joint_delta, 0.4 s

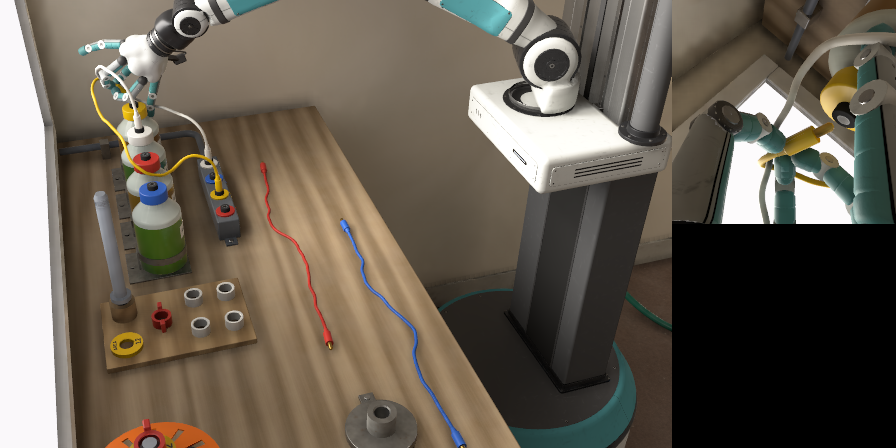R joints 18 52 59 -14 21 -72, 891 -296 214, 68 -31 -67, 42 91 0, 7, tips 0 -12 132, 95 -31 143, 8 11 132, -5 8 131, -88 -29 145. Torso joints 640. Base. Camera 909 1335 998, -24 -77 -59, -95 30 0

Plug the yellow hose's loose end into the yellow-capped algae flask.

R499500517484484518493t500509493i505498497m494492494r504493494l499499499 B500500500
